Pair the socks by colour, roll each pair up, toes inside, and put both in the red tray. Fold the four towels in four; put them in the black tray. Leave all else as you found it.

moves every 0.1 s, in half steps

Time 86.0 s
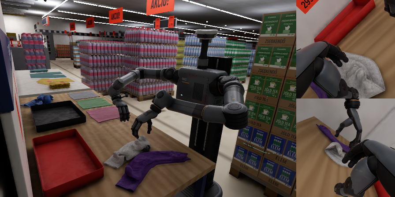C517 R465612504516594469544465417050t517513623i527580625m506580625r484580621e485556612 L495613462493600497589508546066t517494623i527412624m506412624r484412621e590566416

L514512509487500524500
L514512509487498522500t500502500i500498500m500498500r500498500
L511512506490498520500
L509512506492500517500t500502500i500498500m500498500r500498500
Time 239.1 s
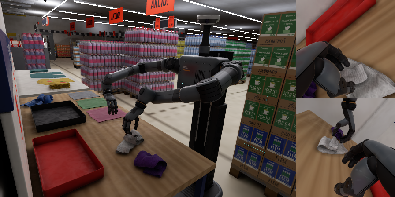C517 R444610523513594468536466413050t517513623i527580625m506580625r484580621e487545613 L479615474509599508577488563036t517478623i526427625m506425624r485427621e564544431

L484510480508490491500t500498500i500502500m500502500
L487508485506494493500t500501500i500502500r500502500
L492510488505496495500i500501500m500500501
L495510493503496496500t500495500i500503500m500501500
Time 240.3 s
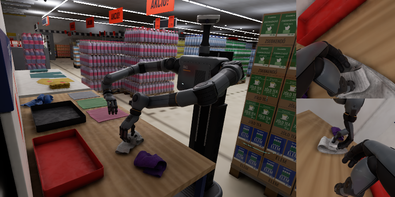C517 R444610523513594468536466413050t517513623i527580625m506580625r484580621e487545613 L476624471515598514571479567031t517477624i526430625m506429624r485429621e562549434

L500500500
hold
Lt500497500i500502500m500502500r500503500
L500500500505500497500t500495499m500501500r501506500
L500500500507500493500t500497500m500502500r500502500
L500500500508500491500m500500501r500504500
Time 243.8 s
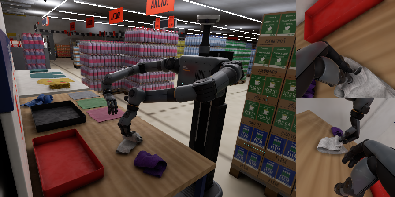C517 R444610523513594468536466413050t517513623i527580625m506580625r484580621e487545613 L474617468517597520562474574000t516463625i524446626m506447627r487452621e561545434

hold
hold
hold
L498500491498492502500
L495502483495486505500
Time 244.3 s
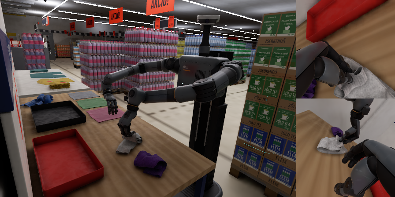C517 R444610523513594468536466413050t517513623i527580625m506580625r484580621e487545613 L473617467515597519560476577000t516463625i524446626m506447627r487452621e561545435

L494506478493484505500e497498504
L495508476493484505500e493496505
L494508478493486505500e495502505
L494510480493488505500
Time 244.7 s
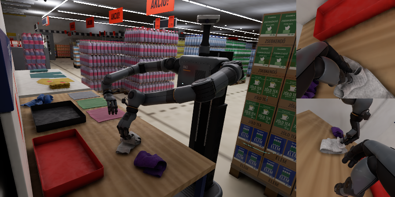C517 R444610523513594468536466413050t517513623i527580625m506580625r484580621e487545613 L472619462509598515551482584000t516463625i524446626m506447627r487452621e560545435

L494510478493488505500
L496514479493488503500
L496518479493490503500
L496520481493490505500
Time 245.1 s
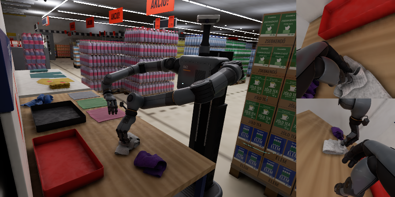C517 R444610523513594468536466413050t517513623i527580625m506580625r484580621e487545613 L470623457506599511544487589000t516463625i524447626m506447627r487452621e560547437

L496520481493492505500
L496520481493494503500
L499514487496496501500
hold
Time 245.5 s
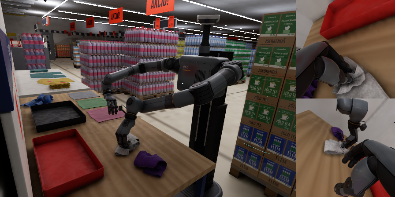C517 R444610523513594468536466413050t517513623i527580625m506580625r484580621e487545613 L469626454504600508541492591000t516463625i524447626m506446627r487452621e559550438

hold
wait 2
L500502498500496500500t502481494i499510497m500508496r500499500
L498504498500494500500t502487496i499507498m500506497r500498500
L498504498500494502500t501498498i500498499m500498498r499492500
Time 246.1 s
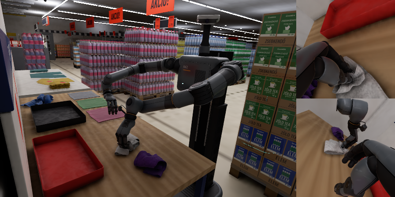C517 R444610523513594468536466413050t517513623i527580625m506580625r484580621e487545613 L469626453503600508539492592000t516463625i524446626m506447627r487451621e559550439

L499504496498494502500t501495498i500501499m500501498r500496500
L499504496t501500498i501495499m500496498r499492500
L499502496498496502500t501496498i500497498m500500498r500499500
L499502496498496502500t501502498i501488498m500494498r499494500
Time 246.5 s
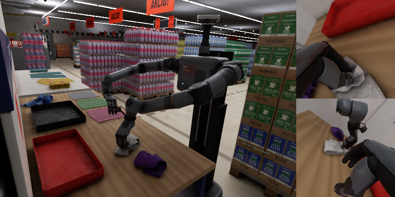C517 R444610523513594468536466413050t517513623i527580625m506580625r484580621e487545613 L469627452502600506535493593003t516464624i524445625m506444625r487444621e558551440

L499502496496498501500t501500499i501493498m500498499r500498500
L499500496489500504500t501507499i501489498m500492499r499493500
L497498495482500507500t500506500i500497500m500495500
L499498494476500509500t500510501i501494502m500491501r499490500
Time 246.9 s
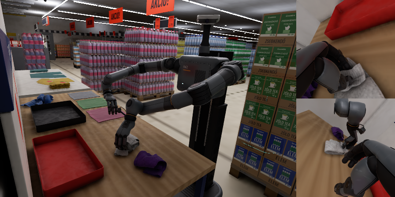C517 R444610523513594468536466413050t517513623i527580625m506580625r484580621e487545613 L468627451499600499535502594015t517468623i525434623m506437623r486439621e558551441

L499498494471500510500i500498502m500495501r499493500e489498514
L497498495471500510500t500509501i500494501m500493501r499491500
L495498493471500510500
L495498487476500509500i500497500
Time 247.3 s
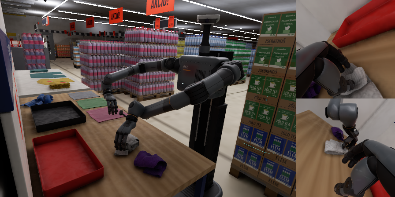C517 R444610523513594468536466413050t517513623i527580625m506580625r484580621e487544613 L468627449492597477533524591031t517477624i526429625m506430625r485429621e555552444

L495500483480500508500r500499500
L494500478482500507500m500499500
L492500478485500505500
L491500476487500505500
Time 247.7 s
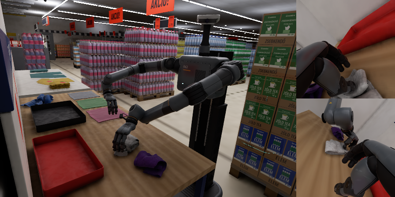C517 R444610523513594468536466413050t517513623i527580625m506580625r484580621e487544613 L466626444487592464532538587034t517479624i526428625m506428625r485428621e554553447

L492502478487500505500
L495500485491500504500
L496498489496500501500
L497492493500500500500
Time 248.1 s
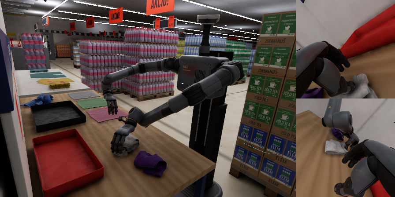C517 R444610523513594468536466413050t517513623i527580625m506580625r484580621e487544613 L464626440484589458530545584034t517479624i526428625m506428625r485428621e554554448

L501486496507500497500t500499500m500501500
L501480496515500495500e503474476
L500474498522500492500i500501500r500501500
L500468498527500489500
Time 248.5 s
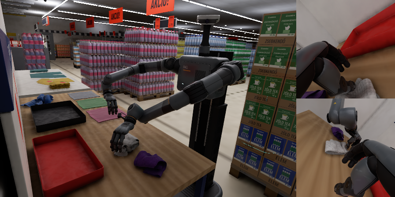C517 R444610523513594468536466413050t517513623i527580625m506580625r484580621e487545613 L464622440488594467532535588033t517478624i526428625m506429625r485428621e555550444

L500466500529500490500
L500478500518500493500
L500494502507500497500
L500500502
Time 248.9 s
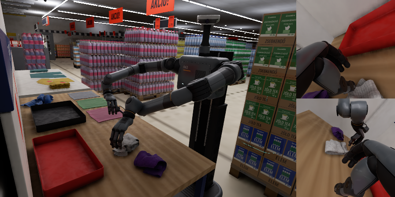C517 R444610523513594468536466413050t517513623i527580625m506580625r484580621e487545613 L465618440492598480534521592032t517478624i526429625m506429625r485429621e557546440

L500500500
L502500502500502500500t500501500i500498500m500498500r500498500
L508496520502506498500
L515492538507510497500t500502500i500498500m500498500r500498500
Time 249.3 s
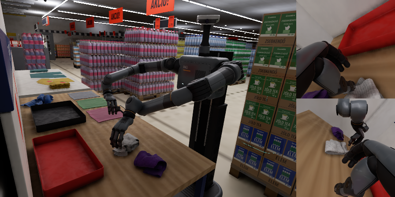C517 R444610523513594468536466413050t517513623i527580625m506580625r484580621e487545613 L465618442493598481536520591034t517478624i526428625m506428625r485427621e557546439

L517490546507512497500t500502500i500498500m500498500r500498500
L519490547507514497500t500502500i500498500e507486487
L519490547507514495500t500503500i500497500m500497500r500497500e506484489
L517490546509514496500t500502500i500498500m500498500r500498500e504486491
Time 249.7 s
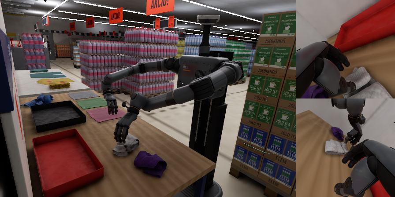C517 R444610523513594468536466413050t517513623i527580625m506580625r484580621e487544613 L469615453493599487545515588039t517481624i526425625m506425625r485425621e559543437

L517490548509514496500t500503500i500497500m500497500r500497500e504492493
L517490544507512495500
L511494527t500502500
hold
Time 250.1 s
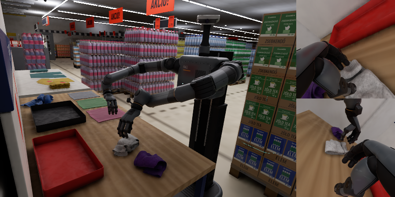C517 R444610523513594468536466413050t517513623i527580625m506580625r484580621e487545613 L472614462495600492552509585044t517483624i526423625m506423625r485423621e559542435

L500500500500502500500
hold
L500500500
L500500500502500498500t500499500i500501500m500501500r500501500
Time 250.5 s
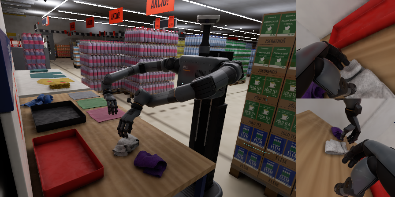C517 R444610523513594468536466413050t517513623i527580625m506580625r484580621e487545613 L472614462495600492553509584045t517484624i526423625m506422625r485422621e560542435

L496506499511498494500
L493512496521496488500t500498500i500502500m500502500r500502500
L493516496523496486500t500495500i500502500
L493514496521498486500t500498500i500502500m500502500r500502500
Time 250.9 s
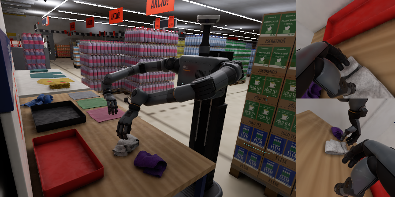C517 R444610523513594468536466413050t517513623i527580625m506580625r484580621e487545613 L471616462502600505552495586041t517482624i526424625m506424625r485424621e560544435

L494514499519498488500t500497500i500502500r500502500
L496516499516498491500t500493498i500505499m500503499r500503500
L498516500511498494500t500498500i500501500m500501500
L498516498507498497500t500495499i500503499m500502499
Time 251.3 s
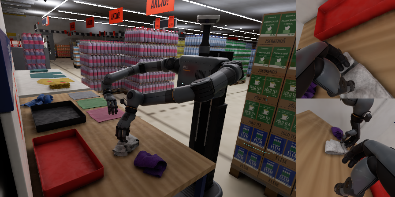C517 R444610523513594468536466413050t517513623i527580625m506580625r484580621e487545613 L471619462510598517549480585032t517476623i526428624m506427624r485427621e559546437

L498518498t500503500i500499500m500501500
L500518500t500503500
L502518500500500500500e495502505
L502520500
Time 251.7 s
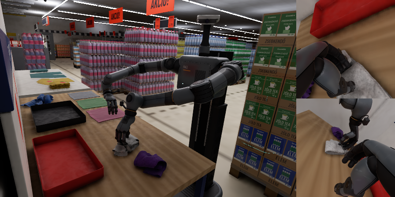C517 R444610523513594468536466413050t517513623i527580625m506580625r484580621e487545613 L470624462510598518549479585035t517479623i526427624m506427624r485427621e559547438

L500520500
L500518500
L500510500
hold
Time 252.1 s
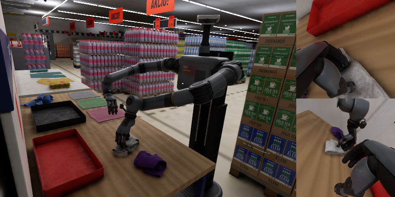C517 R444610523513594468536466413050t517513623i527580625m506580625r484580621e487545613 L470627462510598518549479585035t517479623i526427624m506428624r485427621e559549439

hold
hold
L502502500r500503500
L502502502t500495500i500501500m500501500r500505500
L502502502t501490499i500504500m500502500
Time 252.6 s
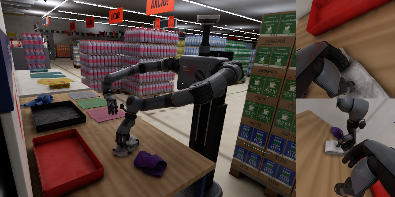C517 R444610523513594468536466413050t517513623i527580625m506580625r484580621e487545613 L471627462510598518549479585033t517477623i526428624m506428624r485431621e559549439

L502502502t501487498i500506499m500503499
L504502503t501489498i499507499m500504499r500502500
L503502505t500492498i500506499m500504499r500503500
Lt500495499m500504500r500503500
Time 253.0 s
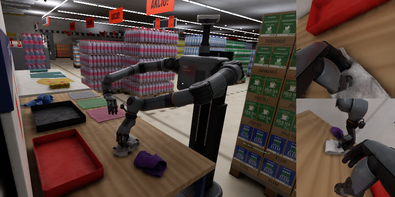C517 R444610523513594468536466413050t517513623i527580625m506580625r484580621e487545613 L471628463510598518549479585015t518465621i525435623m506432623r486434621e559549439

L502502502t500496499i500503500m500503500r500503500
L504502503498500500500i500503499m500503500r500503500
L503502505t500497500i500503500m500503500r500503500
Lt500497500i500503500m500503500r500503500
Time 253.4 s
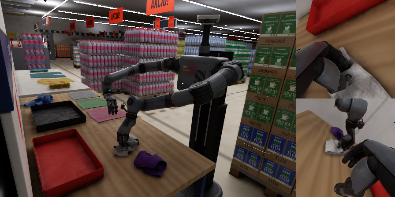C517 R444610523513594468536466413050t517513623i527580625m506580625r484580621e487545613 L471628464510598517549480585009t518463621i525437623m506436623r486437621e559550439

L502502502i500503500
Lt500496499i500504499m500503500r500503500
Lt500496499i500504499m500503500r500503500
Lm500503500
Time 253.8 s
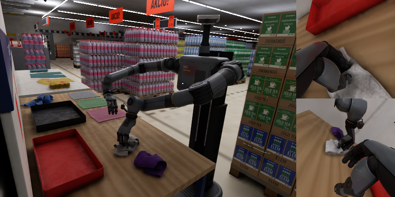C517 R444610523513594468536466413050t517513623i527580625m506580625r484580621e487545613 L472628464510598517549480585005t517461621i525440623m506438624r486440621e559550439

Lt501496499r500502500
Li500503500m500503500
Lt501495499r500502500
Li500504499m500503499
Lt500494499i500505499m500503499r500502500
L502496500
L507482506498504502500m500503499r500502500
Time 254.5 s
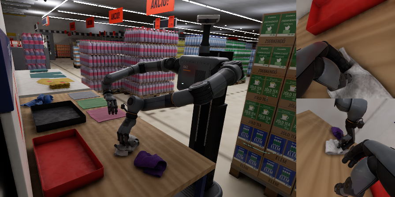C517 R444610523513594468536466413050t517513623i527580625m506580625r484580621e487545613 L472628464510598517549480585003t517460622i525441624m506440624r487443621e559550439

L510468512497506504500t501493498i500505499m500504499
L513462515497508504500i500506498r500502500
L515464515495510503500
L517468518495510503500t501492497m500504499r500502500
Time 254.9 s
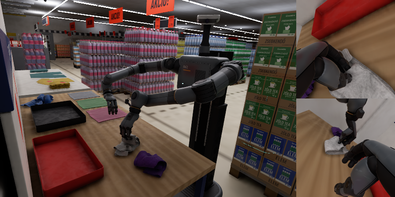C517 R444610523513594468536466413050t517513623i527580625m506580625r484580621e487545613 L475620467508599513556484582003t517460622i525442624m506441624r487445621e561546435

L516474520493510503500e504478489
L518478520493510503500
L518480520493512505500
L522484523493512507500
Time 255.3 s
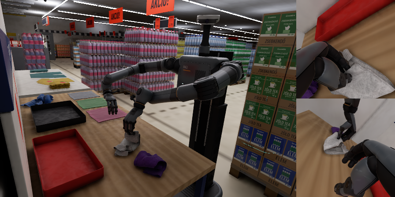C517 R444610523513594468536466413050t517513623i527580625m506580625r484580621e487545613 L479615471506600507563491577002t518460622i525441624m506441625r487446621e562543433

L524484523493512507500
L524486523493514507500
L525488528493516507500
L527492528492516509500
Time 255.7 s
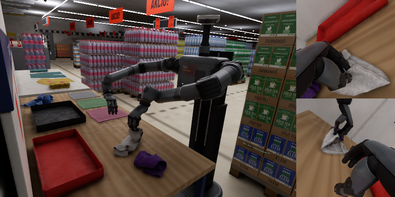C517 R444610523513594468536466413050t517513623i527580625m506580625r484580621e487545613 L484612477500600501571499570002t518460622i525441624m506441625r487446621e564541431

L525494526492514509500e503494496
L517498516495508505500e500492498
hold
hold
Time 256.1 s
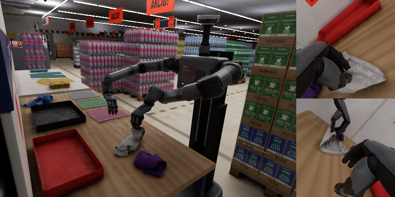C517 R444610523513594468536466413050t517513623i527580625m506580625r484580621e487545613 L487612479497600498574504567002t518460622i525441624m506441625r487446621e564540430

L500500500
hold
hold
hold
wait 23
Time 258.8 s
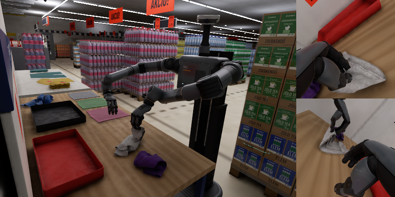C517 R444610523513594468536466413050t517513623i527580625m506580625r484580621e487545613 L487612479497600498574504567002t518460622i525441624m506441625r487446621e564540430

L507502506506506493500
L516504510513512484500
L519504508516514481500
L517504508516512481500
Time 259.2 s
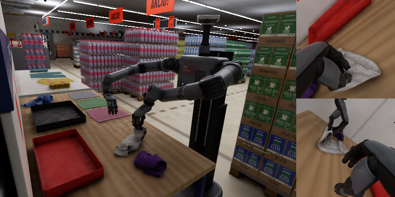C517 R444610523513594468536466413050t517513623i527580625m506580625r484580621e487545613 L490613481508599507579489560002t518460622i525441624m506441625r487446621e566540428

L517506508515512479500
L515506507515512479500
L512506509515512479500
L513506507515512479500
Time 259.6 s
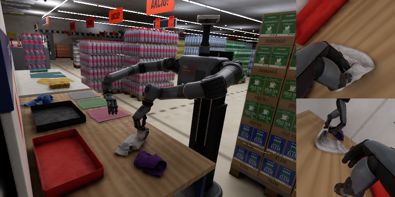C517 R444610523513594468536466413050t517513623i527580625m506580625r484580621e487545613 L494614484526595516581470550002t518460622i525441624m506441624r487446621e568539427

L515506507513512478500
L513506507513510478500
L511508506513510478500e490498508
L511510506511510478500e488498510
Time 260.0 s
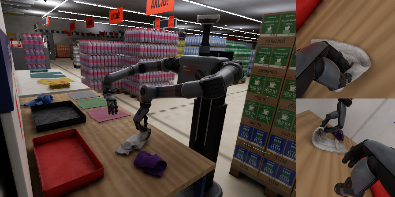C517 R444610523513594468536466413050t517513623i527580625m506580625r484580621e487544613 L497616485543588522578452540002t518460622i525442624m506442624r487446621e567539428

L509510506511510478500
L509510506511510478500
L509510504509510477500
L509510504508510479500
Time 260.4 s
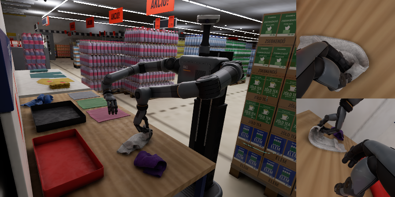C517 R444610523513594468536466413050t517513623i527580625m506580625r484580621e487545613 L500618486559577524571436530002t518460622i525442624m506442624r487446621e563541431

L505504505507506487500
hold
hold
L500500498
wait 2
L500502498
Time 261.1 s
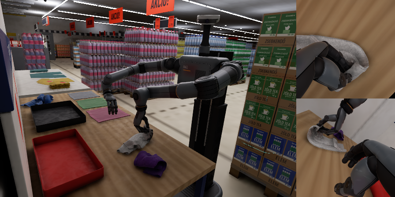C517 R444610523513594468536466413050t517513623i527580625m506580625r484580621e487545613 L501618487562574525569433527002t518460622i525442624m506442624r487446621e562542432

hold
hold
hold
L493502496502500490500
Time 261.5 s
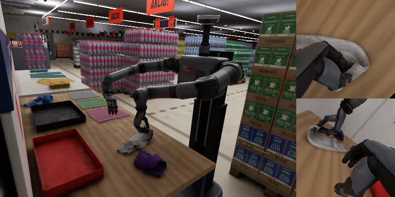C517 R444610523513594468536466413050t517513623i527580625m506580625r484580621e487545613 L501618487563574525569433527002t518460622i525442624m506442624r487446621e562542432

L487506493506502481500
L485506495508502483500
L485506495505502487500
L485506493
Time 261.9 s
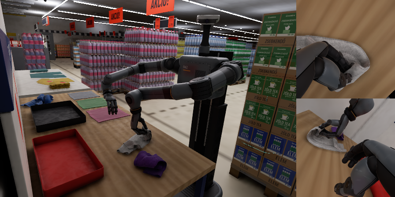C517 R444610523513594468536466413050t517513623i527580625m506580625r484580621e487545613 L497619485571565527560424523002t518460622i525442624m506442624r487446621e558544438

L487508493
L487510495
L485512493
L485514493
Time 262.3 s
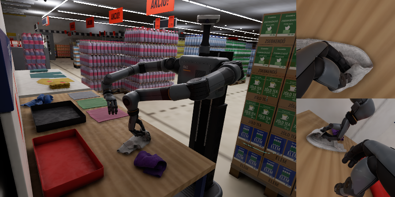C517 R444610523513594468536466413050t517513623i527580625m506580625r484580621e487545613 L494622484571565527560424523002t518460622i525442624m506442624r487446621e556546441

L483516492
L483518492
L485516493
L491510496
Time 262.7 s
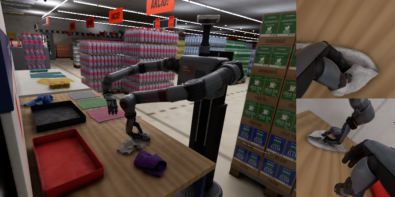C517 R444610523513594468536466413050t517513623i527580625m506580625r484580621e487545613 L491625482571565527560424523002t518460622i525442624m506442624r487446621e554548445

hold
hold
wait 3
L500498502
hold
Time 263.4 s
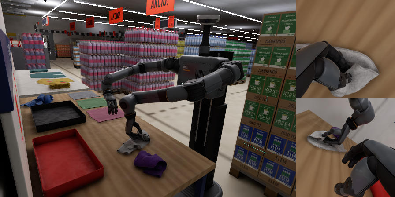C517 R444610523513594468536466413050t517513623i527580625m506580625r484580621e487545613 L490625482571565527560424524002t518460622i525442624m506442624r487446621e553548445

hold
hold
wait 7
L509500504499500504500
L519502506498500508500
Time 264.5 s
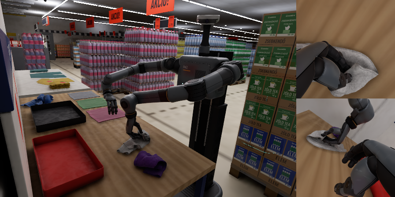C517 R444610523513594468536466413050t517513623i527580625m506580625r484580621e487545613 L492625483570566526562425524002t518460622i525442624m506442624r487446621e554548444

L521502506496500509500e518488471
L515500505496500511500t500493498
L507500504495500515500t500494498i500505499
L504500503494500517500i500504499
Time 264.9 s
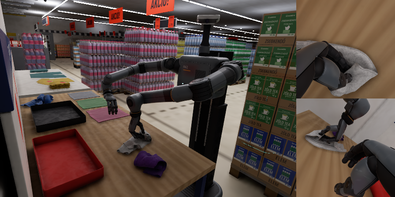C517 R444610523513594468536466413050t517513623i527580625m506580625r484580621e487545613 L494626484563574524569433527002t518460622i525442624m506442624r487446621e558546438

L502500500494500519500t500497499i500503499m500501499r500498500
L500500498491500523500t499503501i500499500m500498500r499494500
L500500500491500525500t499507501i500497500m500497500r499492500
L500500500491500525500t499508501m500497500
